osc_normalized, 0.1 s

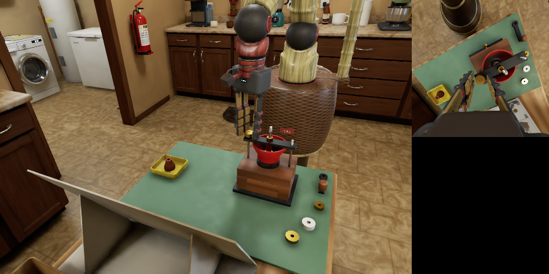R 626 -70 1032, 0 0 -100, 46 89 0, 34. Camera 1267 78 1399, -79 -35 -51, -38 93 -5

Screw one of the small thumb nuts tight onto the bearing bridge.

[0.000, 0.000, 0.000, 0.001, -0.001, 0.041, 0.70]
